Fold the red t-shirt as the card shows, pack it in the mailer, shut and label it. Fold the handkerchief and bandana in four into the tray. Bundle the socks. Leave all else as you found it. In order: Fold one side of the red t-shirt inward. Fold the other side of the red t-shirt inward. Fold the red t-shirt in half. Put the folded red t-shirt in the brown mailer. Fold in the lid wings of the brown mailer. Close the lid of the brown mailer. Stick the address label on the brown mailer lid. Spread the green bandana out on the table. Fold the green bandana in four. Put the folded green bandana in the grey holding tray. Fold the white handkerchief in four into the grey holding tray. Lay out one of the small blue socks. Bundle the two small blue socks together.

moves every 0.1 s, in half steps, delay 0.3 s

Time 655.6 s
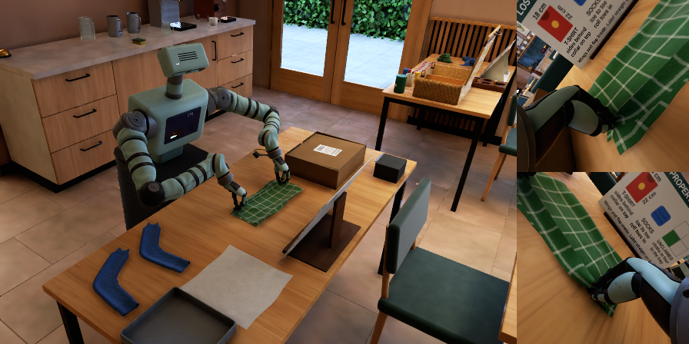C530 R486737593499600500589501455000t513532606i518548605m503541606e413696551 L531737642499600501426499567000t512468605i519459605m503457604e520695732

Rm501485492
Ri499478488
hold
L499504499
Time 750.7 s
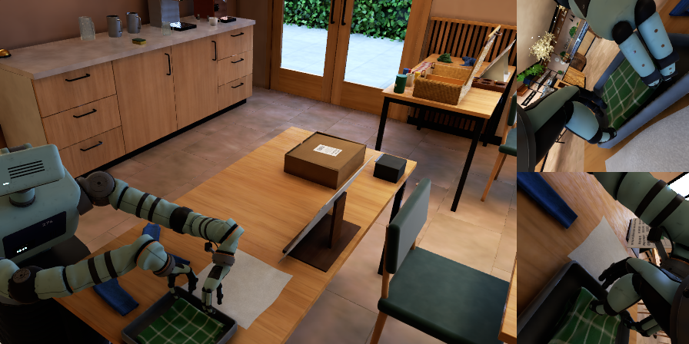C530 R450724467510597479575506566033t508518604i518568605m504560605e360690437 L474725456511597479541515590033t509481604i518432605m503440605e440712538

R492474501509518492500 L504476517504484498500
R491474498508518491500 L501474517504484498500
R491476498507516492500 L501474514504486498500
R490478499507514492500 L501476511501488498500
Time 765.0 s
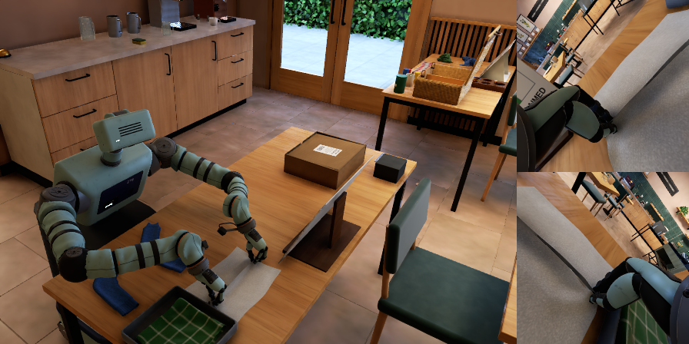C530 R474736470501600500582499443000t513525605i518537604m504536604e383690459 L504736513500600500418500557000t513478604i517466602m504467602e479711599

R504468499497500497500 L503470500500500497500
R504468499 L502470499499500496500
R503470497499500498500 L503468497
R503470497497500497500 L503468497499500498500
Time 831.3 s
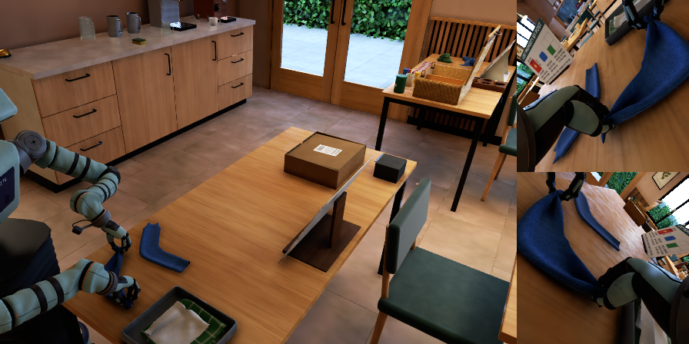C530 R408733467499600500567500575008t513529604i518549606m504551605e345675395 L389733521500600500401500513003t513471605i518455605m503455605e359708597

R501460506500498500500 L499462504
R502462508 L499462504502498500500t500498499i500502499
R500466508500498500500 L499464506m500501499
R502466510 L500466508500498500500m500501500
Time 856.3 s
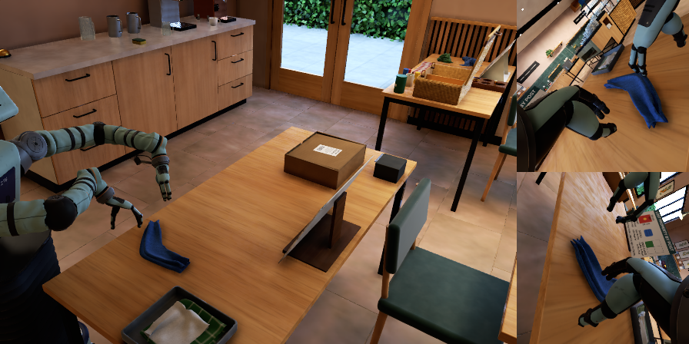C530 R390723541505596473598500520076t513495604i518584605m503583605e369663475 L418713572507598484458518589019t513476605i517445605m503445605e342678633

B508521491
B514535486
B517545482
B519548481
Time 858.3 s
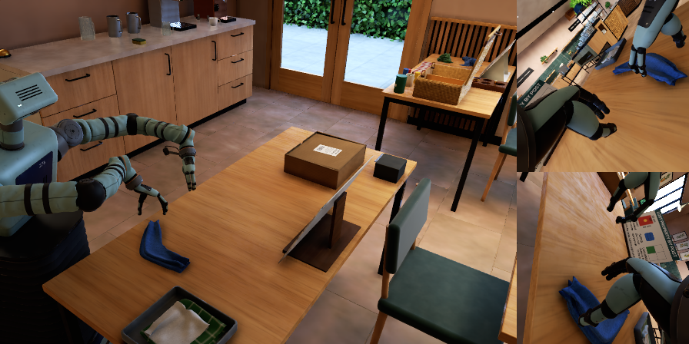C530 R408724561503596472599500511076t513495604i518584605m503583605e381664498 L439713589506598484466517592019t513476605i517445605m503445605e369678657

R497528497
R498528499
R498528499
R498520499
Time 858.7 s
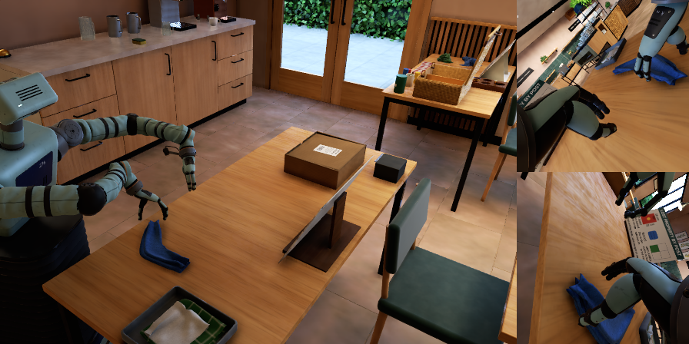C530 R408730561503596472599500511076t513495604i518584605m503583605e381668498 L439713590506598484466517592019t513476605i517445605m503445605e369678657

R498512499
hold
hold
hold
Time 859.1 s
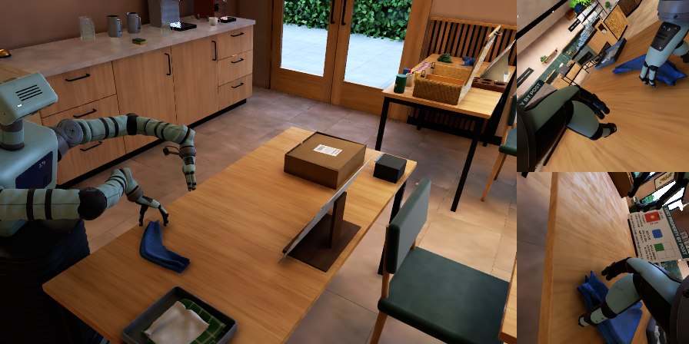C530 R408736561503596472599500511076t513495604i518584605m503583605e380672498 L439713590506598484466517592019t513476605i517445605m503445605e369678657

R498498499t500506500i500495500m500495500
hold
Rt500506500i500496500m500495500
Rt500506500i500496500m500495500
Rt500506500i500496500m500495500
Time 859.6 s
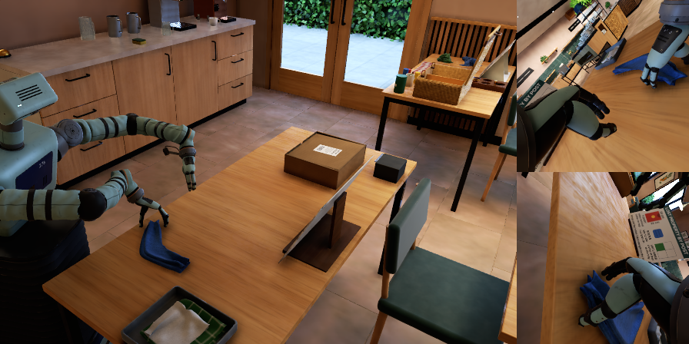C530 R408737561503596472599500511067t513499604i518579606m503580605e380672498 L439713590506598484466517592019t513476605i517445605m503445605e369678657

Rt500506500i500496500m500495500
Rt500506500i500496500m500495500
Rt500505500i500495500m500495500
Rt500505500m500495500
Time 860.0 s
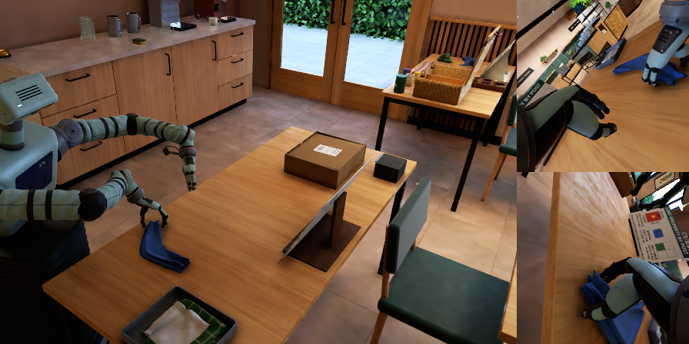C530 R408737561503596472599500511056t513506604i518575605m504574605e380672498 L439713589506598484466517592019t513476605i517445605m503445605e369678657

Rt500505500i500495500m500495500
Ri500495500m500495500
Rt500504500i500495500m500495500
Rt500503500i500495500m500495500
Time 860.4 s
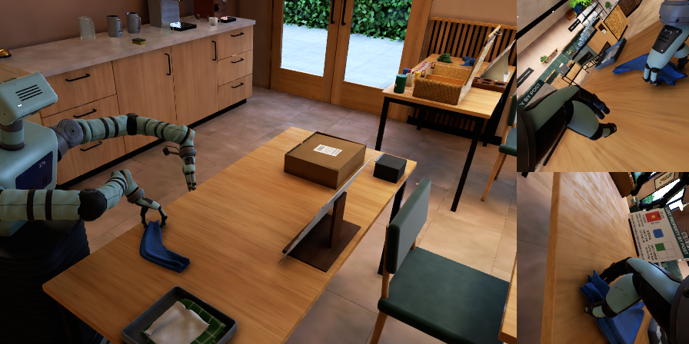C530 R408737561503596472599500511044t513512604i518570605m504568605e380672498 L439713590506598484466517592019t513476605i517445605m503445605e369678657

Rt500504500i500495500m500495500
Ri500495500m500495500
Rt500504500i500494500m500495500
Rt500504500i500494500m500495500
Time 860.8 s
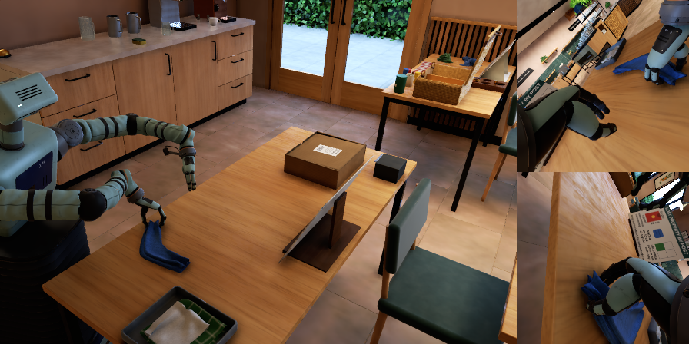C530 R408737561503596472599500511034t513516604i518563605m504562605e380672498 L439713590506598484466517592019t513476605i517445605m503445605e369678657

Rt500504500i500494500m500495500
Rt500504500i500494500m500495500
Rt500504500i500494500m500495500
Rt500504500i500494500m500495500
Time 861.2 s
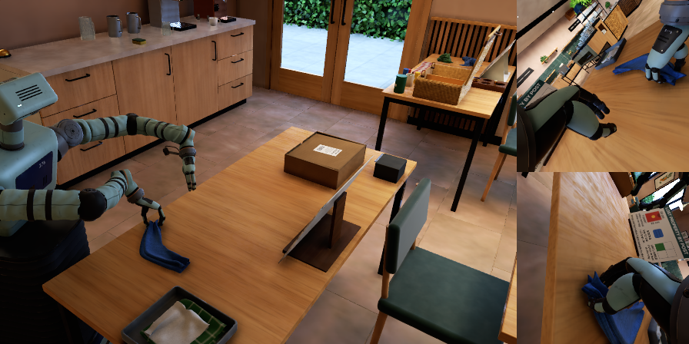C530 R408737561503596472599500511023t513520604i518556606m504556605e380672498 L439713590506598484466517592019t513476605i517445605m503445605e369678657

Rt500504500i500494500m500495500
Rt500504500i500494500m500495500
Rt500505500i500493500m500495500
Rt500505500i500493499m500495500
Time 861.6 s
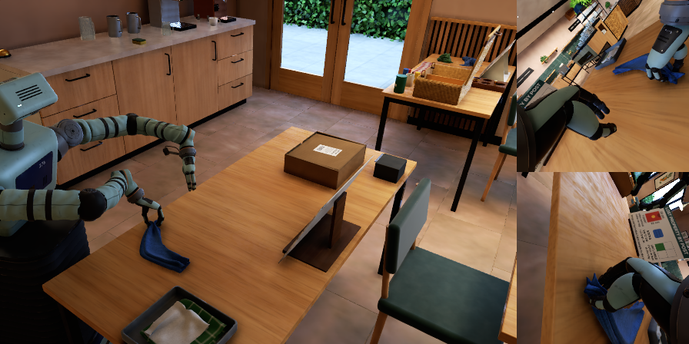C530 R408737561503596472599500511011t513525604i518549606m504549605e380672498 L439713590506598484466517592019t513476605i517445605m503445605e369678657

Rt500505500i500492498m500494500
Rt500506500m500494500
Rt500504499m500493499
Rt500509498i499495498m500496498
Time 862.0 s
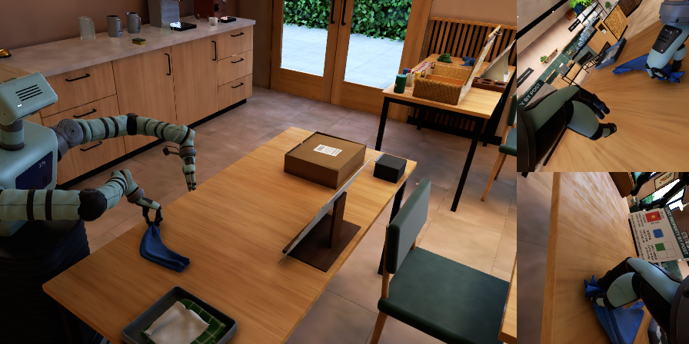C530 R408737561503596472599500511004t513527605i518544606m504545606e380672498 L439713590506598484466517592019t513476605i517445605m503445605e369678657

Rt501516495i498490496m500494496
Rt502522492i498487494m501493495
Rt502522492i498486494
hold
hold
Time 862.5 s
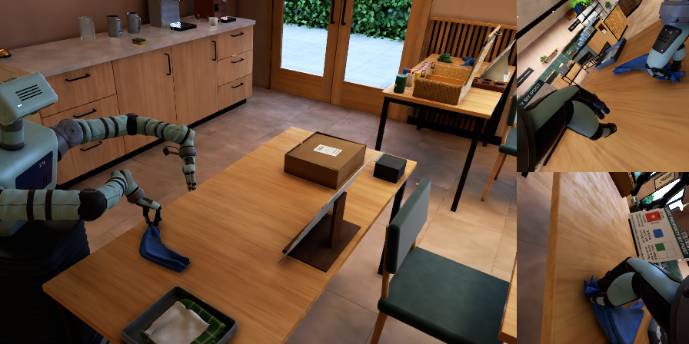C530 R408737561503596472599500511002t513528605i517543606m503542606e380672498 L439713590506598484466517592019t513476605i517445605m503445605e369678657

hold
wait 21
R497492497504500499500
R499488496510500499500
R499486496515500502500
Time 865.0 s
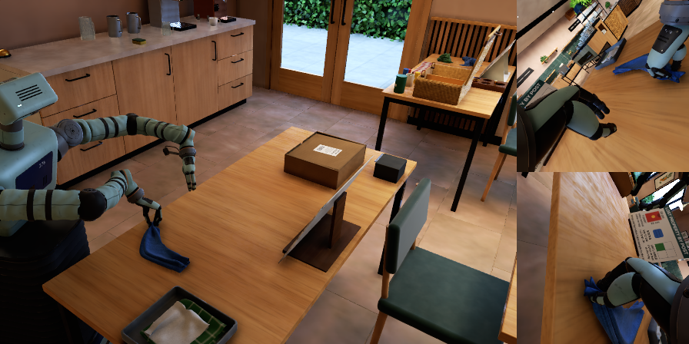C530 R408737561503596472599500511002t513528605i518542605m505543606e380672498 L439713589506598484466517592019t513476605i517445605m503445605e369678657

R499484496518500503500
R501482496520500503500
R499480496521500502500
R498482494523500501500
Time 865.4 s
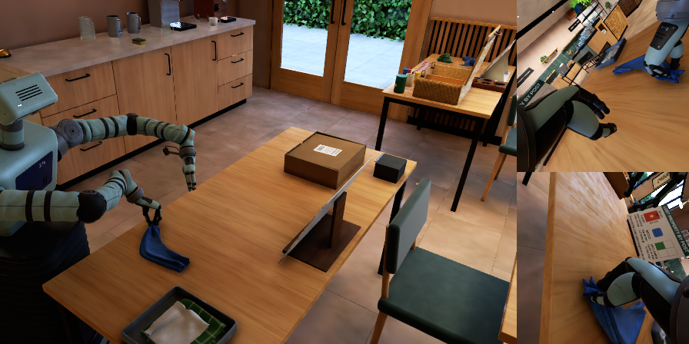C530 R408735561502598481599500511002t513528605i518542605m505543606e381671493 L439713590506598483466517592019t513476605i517445605m503445605e369678657

R498484492523500501500
R498484492524500503500
R498486492524500503500
R498488492521500502500
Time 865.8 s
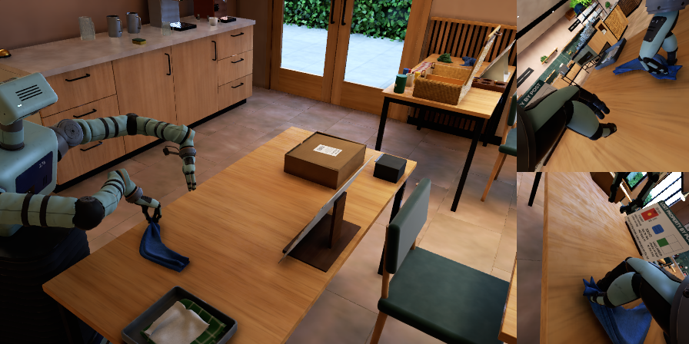C530 R408732561501600497599499511002t513528605i518542605m505543606e382672484 L439713590506598483466518592019t513476605i517445605m503445605e369678657

R500488492520500503500
R500492492515500502500
R496494495511500501500
hold
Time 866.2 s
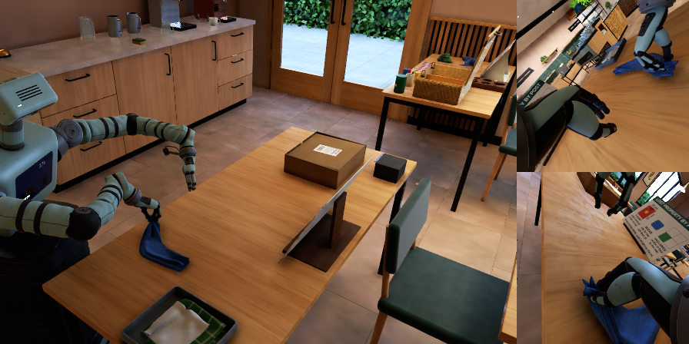C530 R408729560499599515599500511002t513528605i518542605m505543606e382675475 L439713589506598483466517592019t513476605i517445605m503445605e369678657

R498496499
hold
hold
hold
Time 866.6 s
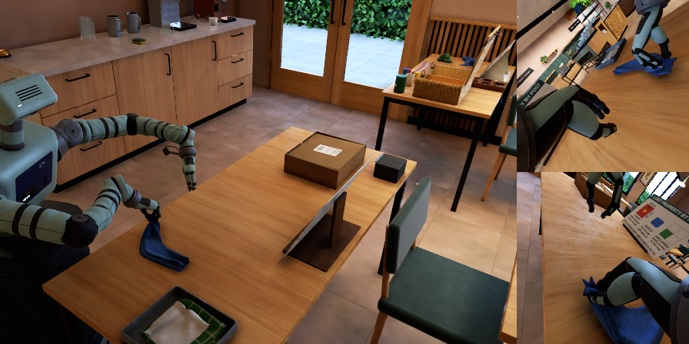C530 R408728559498598521599500511002t513528605i518542605m505543606e381676473 L439713590506598484466517592019t513476605i517445605m503445605e369678657

R499496496504500501500
R499494496511500501500
R498492494515500500500
R498490492517500501500
R499488490521498502500
R499490490526498503500
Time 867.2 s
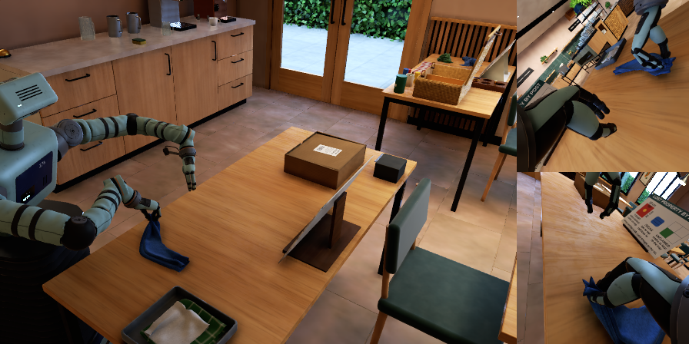C530 R408728559497597526599500511002t513528605i518542605m505543606e380678470 L439713590506598483466517592019t513476605i517445605m503445605e369678657

R499490488526500503500
R500490487526500503500e485518463
R499492488526500503500
R499492488526500503500
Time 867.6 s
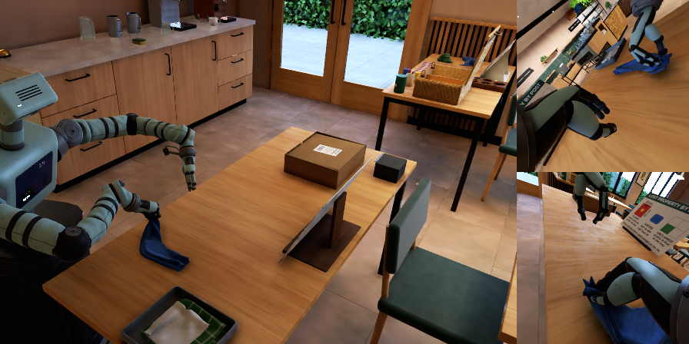C530 R409726557495590544599500511002t513528605i518542605m505543606e377682461 L439713589506598483466517592019t513476605i517445605m503445605e369678657

R498494486526500503500
R499494484526500503500
R499494484526500503500
R499494484526500503500
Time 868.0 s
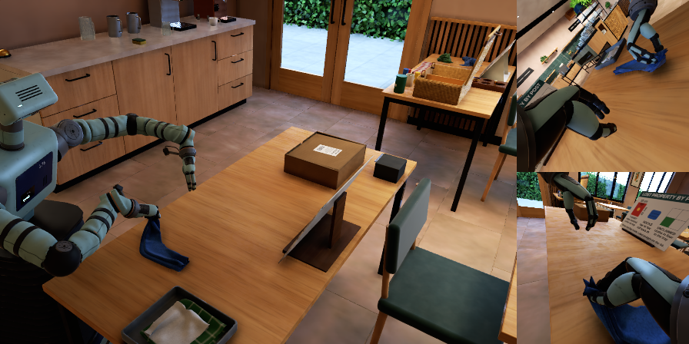C530 R409724555493579561599500511002t513528605i518542605m505543606e373687453 L439713590506598483466517592019t513476605i517445605m503445605e369678657

R499496484526500503500
R499496484525500501500
R501498481523500501500
R501498481524500503500
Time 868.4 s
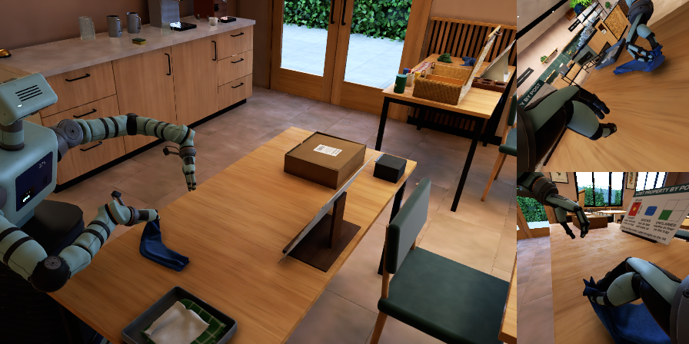C530 R409723552491566575599500511002t513528606i518542605m505543606e367694446 L439713589506598483466517592019t513476605i517445605m503445605e369678657

R499500482524500503500
R499500482523500501500
R501502481521500502500
R501506481520500503500
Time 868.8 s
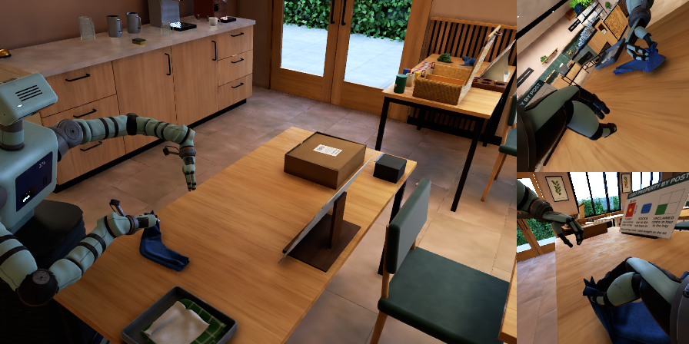C530 R409723549490553584599500511002t513528606i518542605m505543606e360699441 L439713589506598483466517592019t513476605i517445605m503445605e369678657

R499506484519500501500
R499506484516500499500
R498504486513500500500
R499502490509500502500
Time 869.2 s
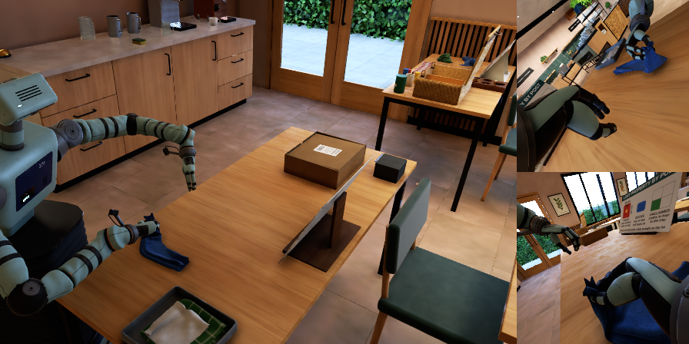C530 R410724545489539592599500512002t513528606i518542605m505543606e355703438 L439713589506598484466517592019t513476605i517445605m503445605e369678657

hold
R498498499
hold
hold
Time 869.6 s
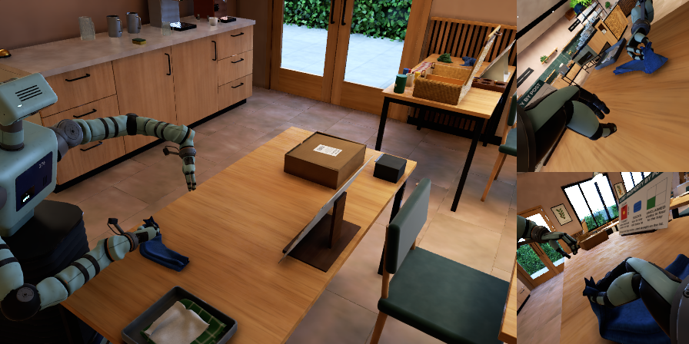C530 R410725543489531594599500512002t513528606i518542605m505542606e353705437 L439713589506598484466517592019t513476605i517445605m503445605e369678657

R497498497
R498498494502502499500
R499500490504502501500
R499502488504500501500
R499502488
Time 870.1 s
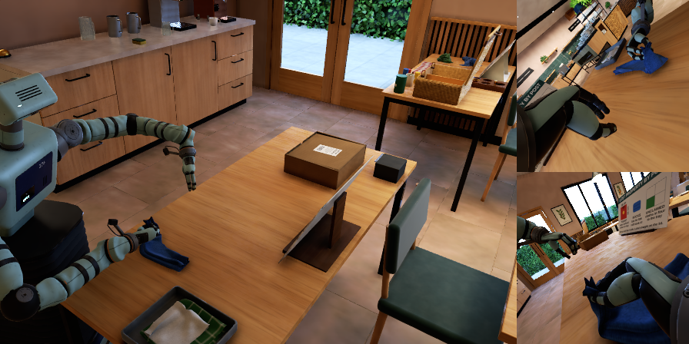C530 R410725543490530595599500511002t513528606i518542605m505542606e352705437 L439713589506598484466517592019t513476605i517445605m503445605e369678657

R500504485502500499500
R500506485
R499504488
R499504490
